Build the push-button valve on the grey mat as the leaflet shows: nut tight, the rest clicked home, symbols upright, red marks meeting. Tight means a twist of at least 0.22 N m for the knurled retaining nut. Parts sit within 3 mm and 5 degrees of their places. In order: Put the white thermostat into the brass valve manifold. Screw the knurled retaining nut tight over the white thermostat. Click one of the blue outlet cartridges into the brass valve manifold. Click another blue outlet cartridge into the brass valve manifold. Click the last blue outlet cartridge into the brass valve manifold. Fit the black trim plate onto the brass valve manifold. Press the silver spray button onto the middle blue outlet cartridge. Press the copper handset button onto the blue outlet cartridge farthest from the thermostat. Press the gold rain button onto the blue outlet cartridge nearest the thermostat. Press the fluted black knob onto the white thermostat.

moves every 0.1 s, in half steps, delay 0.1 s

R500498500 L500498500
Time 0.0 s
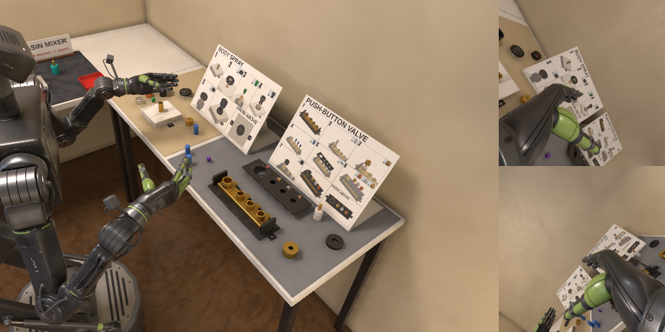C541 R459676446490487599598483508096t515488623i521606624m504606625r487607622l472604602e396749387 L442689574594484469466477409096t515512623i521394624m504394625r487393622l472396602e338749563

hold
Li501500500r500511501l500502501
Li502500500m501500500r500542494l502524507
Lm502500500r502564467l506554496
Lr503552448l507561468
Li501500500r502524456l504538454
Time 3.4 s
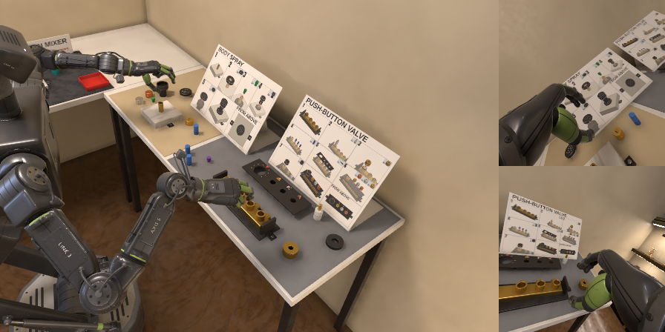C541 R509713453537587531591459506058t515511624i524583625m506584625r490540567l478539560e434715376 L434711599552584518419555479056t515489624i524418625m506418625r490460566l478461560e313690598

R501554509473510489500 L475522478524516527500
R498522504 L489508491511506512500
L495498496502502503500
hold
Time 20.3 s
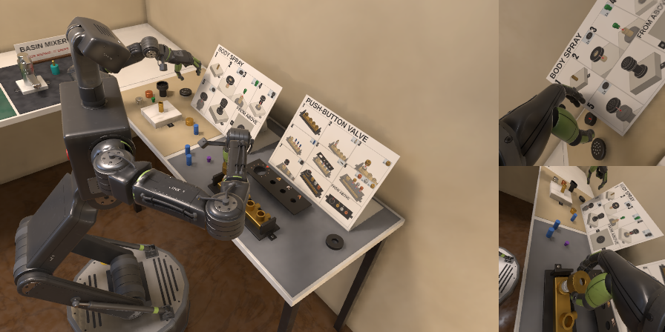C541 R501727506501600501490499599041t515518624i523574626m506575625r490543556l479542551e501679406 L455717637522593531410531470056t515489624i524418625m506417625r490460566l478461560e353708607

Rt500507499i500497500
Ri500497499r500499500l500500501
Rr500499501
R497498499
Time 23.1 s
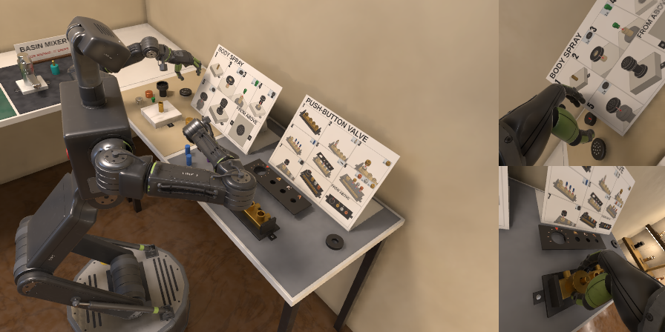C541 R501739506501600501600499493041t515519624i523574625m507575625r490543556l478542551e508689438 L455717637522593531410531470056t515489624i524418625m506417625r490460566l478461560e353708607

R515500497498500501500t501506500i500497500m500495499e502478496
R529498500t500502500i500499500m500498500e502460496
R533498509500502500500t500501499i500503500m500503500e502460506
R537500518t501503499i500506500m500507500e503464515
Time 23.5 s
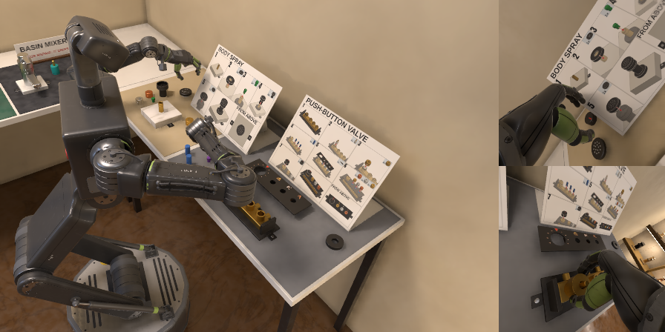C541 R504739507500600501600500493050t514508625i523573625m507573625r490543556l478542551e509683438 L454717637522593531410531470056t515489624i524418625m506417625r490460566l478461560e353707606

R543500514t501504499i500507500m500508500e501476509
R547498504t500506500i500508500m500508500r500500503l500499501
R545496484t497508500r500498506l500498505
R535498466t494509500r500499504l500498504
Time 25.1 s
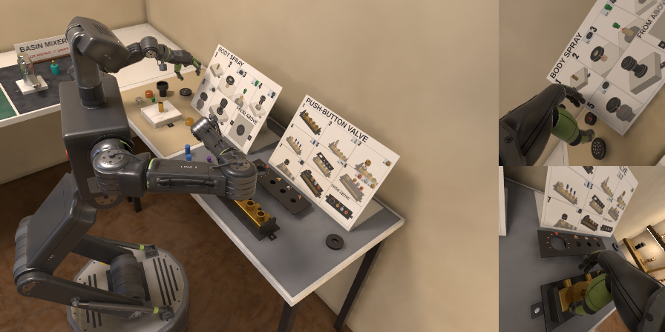C541 R507739509500600500600500493069t513500624i523583625m506584625r490540566l479539559e509680439 L455717637522593531410531470056t515489624i524418625m506417625r490460566l478461560e353708607

R543498485t503512500
R537498469t499513500
R519498458t495511500
R499500450t493506500e495494457
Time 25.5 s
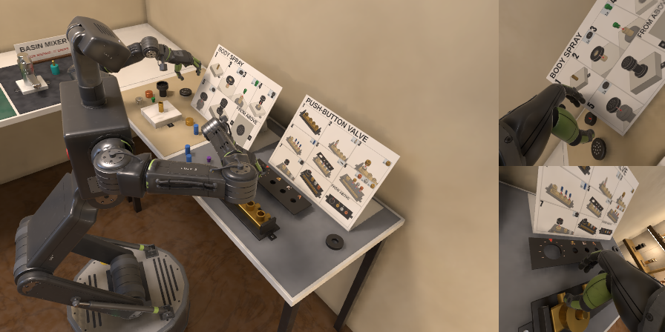C541 R515739507500600501600500492056t526512624i523583625m506584625r490540566l479539559e509680436 L455717637522593531410531470056t515489624i524418625m506417625r490460566l478461560e353708607

R478502457t491500501e497496468
R461502468t489494501e497496485
R452502490t488488501e502504506
R452502509t492482501e504508527
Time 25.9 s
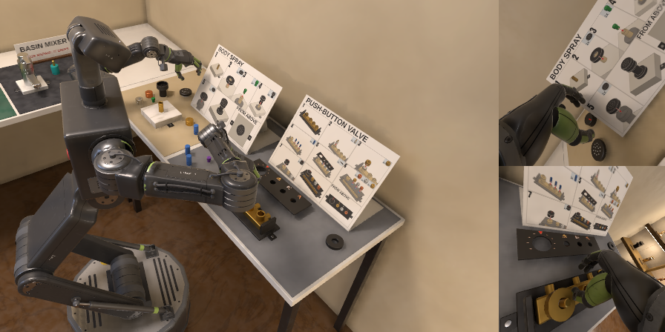C541 R510739499501600501600500492044t511524623i523583625m506584625r490540566l479539559e508679429 L456717637522593531410531470056t515489624i524418625m506417625r490460566l478461560e353708606

R462502529t499481500e506506544
R477500540t504486500e505502550
R500498542t507493500
R518498536t510498501
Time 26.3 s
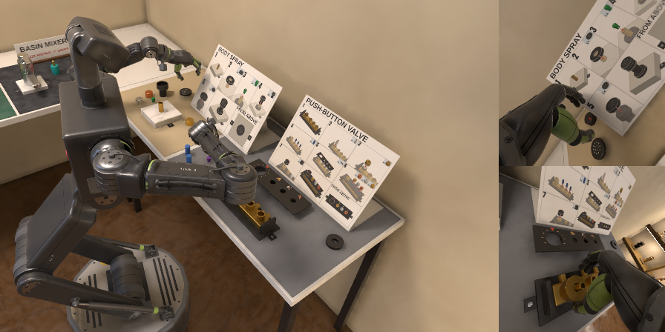C541 R505740506500600500600500493066t507502623i523583625m506584625r490540566l479539559e509680438 L455717637522593531410531470056t515489624i524418625m506417625r490460566l478461560e353708607

R535498522t510503501
R545498505t508507501
R543498485t503509500
R534498469t498512500
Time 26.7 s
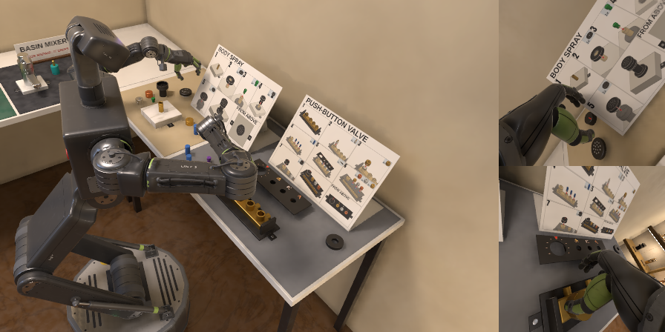C541 R511739510500600501600500493068t521500624i523583625m506584625r490540566l479539559e509680439 L455717637522593531410531470056t515489624i524418625m506417625r490460566l478461560e353708607

R518498459t495511500
R500498451t489510500
R478500454t487502500
R462502466t489495501e499498481
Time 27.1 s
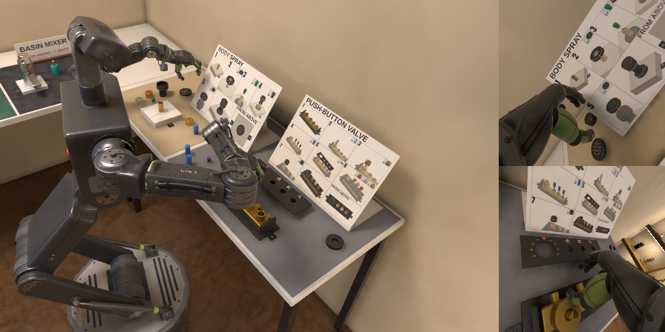C541 R515739503501600501600500491047t523521623i523583625m506584625r490540566l479539559e508680431 L456717637522593531410531470056t515489624i524418625m506417625r490460566l478461560e353708607

R453504489t489488501e500494507
R452502509t494484501e505502525
R462500529t499483501e505506543
R473500538t504485501e506506547
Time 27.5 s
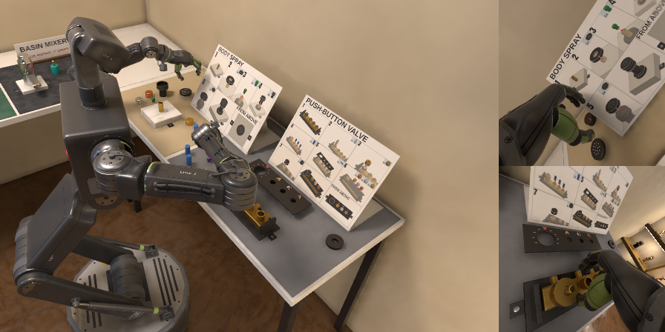C541 R507739500500600501600500492052t505516623i523583625m506584625r490540566l479539559e508680430 L455717637522593531410531470056t515489624i524418625m506417625r490460566l478461560e353708606

R476498529t507492501e503516537
R474498511500494500500t509498501
R482500498500452500500t506503500
R494500495500408500500t504506500
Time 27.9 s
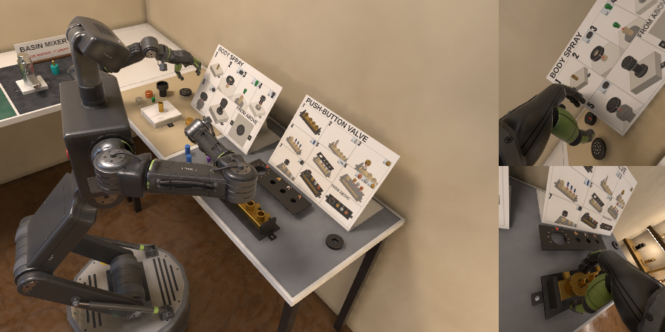C541 R501740506500600501600500500065t513504624i523583625m506584625r490540566l479539559e509682438 L455717637522593531410531470056t515489624i524418625m506417625r490460566l478461560e353708607

R498498494500388500500e479480385
R499498496500388500500t500504500
R501498497500398500500t500502500
R499498498500410500500
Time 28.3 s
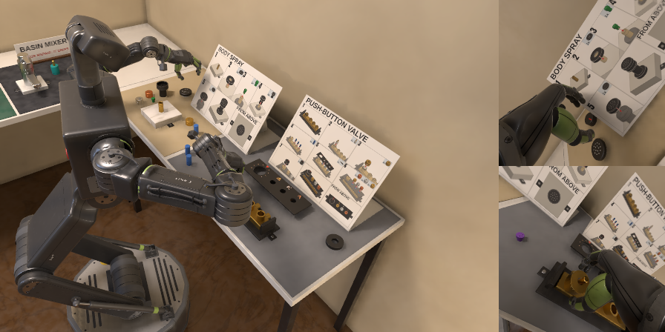C541 R501740505500600500563500578058t515510624i523583625m506584625r490540566l479539559e504678412 L455717637522593531410531470056t515489624i524418625m506417625r490460566l478461560e353707606

R499498498500418500500e483474461
R501498497500426500500
R502496496501434502500
R502496496501436502500
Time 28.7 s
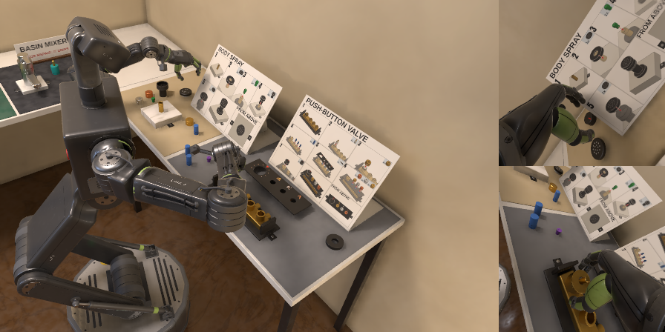C541 R501740505501600499517501599058t515510624i523583625m506584625r490540566l479539559e502674408 L455717637522593531410531470056t515489624i524418625m506417625r490460566l478461560e353708607

R502498499503454501500
R500498500503480501500
hold
hold
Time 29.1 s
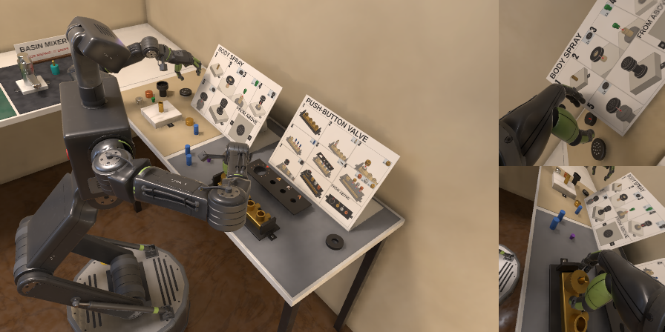C541 R501739506500600501490499600058t515510624i523583625m506584625r490540566l479539559e502674408 L455717637522593531410531470056t515489624i524418625m506417625r490460566l478461560e353708607

Rt500502500i500498500m500499500
R498498497t500505500i500495500m500495500
R496496498t500505500i500495500
Rt500505500i500495500m500495500
R499498498500502500500t500504500i500495500m500496500
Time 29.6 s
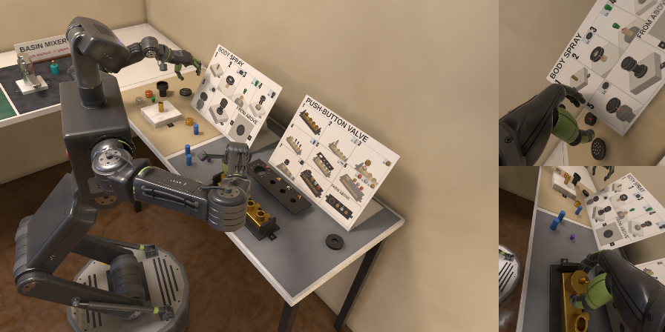C541 R500739505500600501490499600048t515515624i523578625m506579625r490540566l479539559e502673408 L455717637522593531410531470056t515489624i524418625m506417625r490460566l478461560e353708607

R499500498500518500500t500504500m500496500
R499500498502538499500t500501500i501500500m501500500
R498498497500554500500t501511499i500496500m500496499r500500499l500500499e498512494
R498498497500562500500t502522496i499490499m500491498r500500497l500500497e501550497
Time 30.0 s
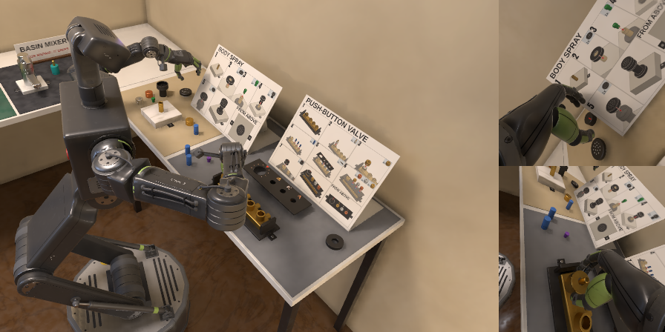C541 R500739506500600500510499600044t515517624i524576625m506577625r490540566l479539559e502673408 L455717637522593531410531470056t515489624i524418625m506417625r490460566l478461560e353708607

R501498497502570499500t502526494i498487498m499487497e505562507 Le500502500
R502498499502582499500t504521495i498489498m500489497r500500497
R502498499502592499500t506516497m500490498r500500497l501501498
R502498499502598499500t508512498i499492498m500492498l501501498
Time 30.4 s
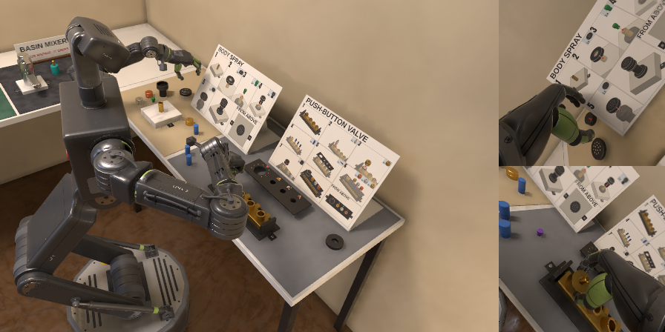C541 R500740505500600500568500573040t509520624i524574625m507576625r490540562l479540556e504684413 L455717637522593531410531470056t515489624i524418625m506417625r490460566l478461560e353708607

R500496500502600499500t510509499i499494499m499494499r500500497l501501498e529508599
R500498500500600500500t510507499i498495499m499495499r500500497l500500498
R499498498500600500500t507506500i498496500r500501498l500500498e518484611
R497498499500600500500t505506500i499497500m500497500e512448613
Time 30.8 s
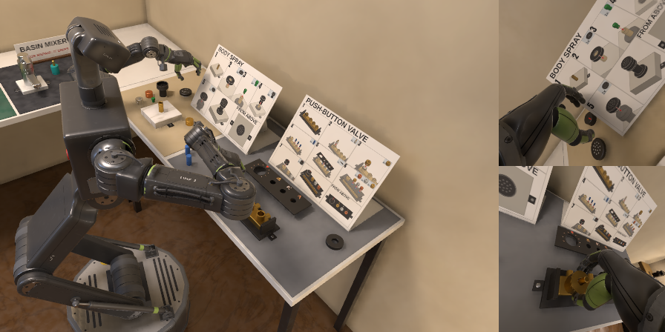C541 R500739506500600502600500507042t516519624i524574625m506576625r491540559l479540553e509685434 L455717637522593531410531470056t515489624i524418625m506417625r490460566l478461560e353708607

R499498496498600501500t502506500m499494499r499502500e501428604 Le497498499
R499498496500600500500t501507499i499495499r499502499e491424593
R498496497500592500500t501505499i499496499m500496499e484430579
R498496497500558500500t502505499i499497499m500497499r500500501l500500501e487456548
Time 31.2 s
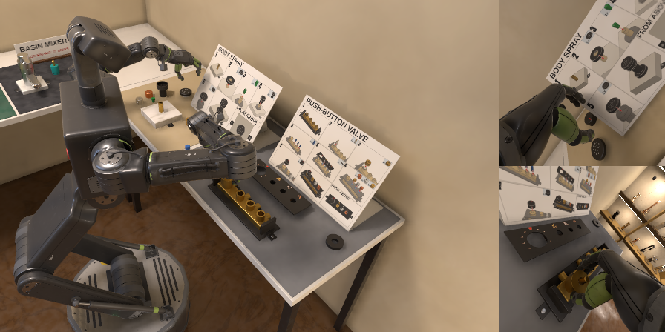C541 R501740505500600500583500445042t515518625i524575626m506575625r490542558l479541553e508673450 L455717637522593531410531470056t515489624i524418625m506417625r490460566l478461560e353708607

R499496498t503505499
hold
Rt501508499i499495500m500495499
R498498497500502500500t501513498i499493499m500493498r500500499
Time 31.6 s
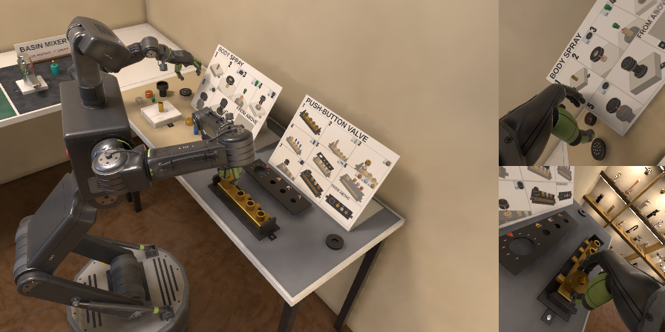C541 R501739505500600500573500432042t516518624i524574625m506575625r490542559l478540554e506667456 L455717637522593531410531470056t515489624i524418625m506417625r490460566l478461560e353708607

R499498498500504500500t501522495i498488498m500489497l500500499e497492507
R497498499502508499500t502530491i498484496m500485495r500501498l500501499e495484511
R498496497502518499500l500501498e495486513
R498496497501528502500t503529492i498484496m499484495r500501498
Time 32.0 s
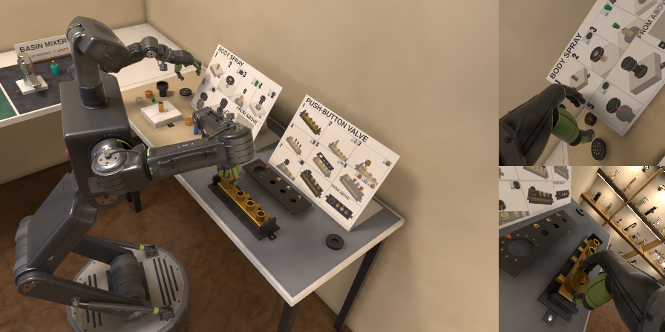C541 R501740506501600501568500426039t515520624i524573625m507575625r490542558l478541553e506665458 L455717637522593531410531470056t515489624i524418625m506417625r490460566l478461560e353708607

R498496497501528502500t504529492e496496512
R495496496500524500500t507528493i497486497e495488513
R495496496500522500500t509526494i497488498m499486496l500500499e493486515
R487500499498518504500t510523495i498489498m499487497e480454531
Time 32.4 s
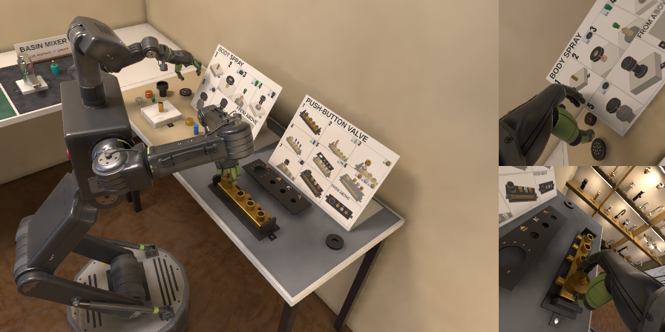C541 R501740506501600501554500416039t510520624i524572625m507575625r490543557l478541551e505663460 L455717637522593531410531470056t515489624i524418625m506417625r490460566l478461560e353708607

R484500499498518504500t511520496i498490498m499488497r500501499e440384568
R495496496503532501500t511517497i497490498m499488497e428382569
R501494494503552498500t509514497e436426559
R499496496503548501500e453460545
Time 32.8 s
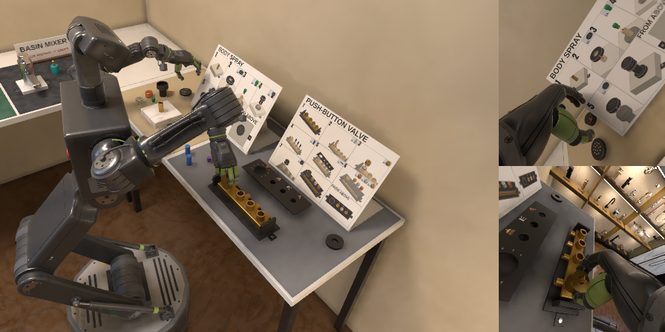C541 R500740505500600500532500405040t513520624i525575626m506575625r490543556l478541551e492643473 L455717637522593531410531470056t515489624i524418625m506417625r490460566l478461560e353708606

R503496498t509517496m499491497
R504496499500508500500
R504496499500504500500t511520496i497487497m499490497
Rt512521495
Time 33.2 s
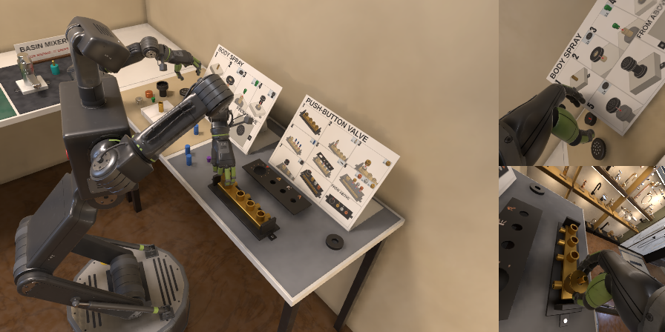C541 R500740505500600500523500403040t511519624i524574626m506574625r490544556l478541551e489641475 L455717637522593531410531470056t515489624i524418625m506417625r490460566l478461560e353708607

Rt507511499i499494499m500495499
Rt501500500i501500500m501500500
Rt500498500i500502500m500502500
Rt501496500i500504500m500504500
Rt502491500i500509500m500509500r500499502l500499501
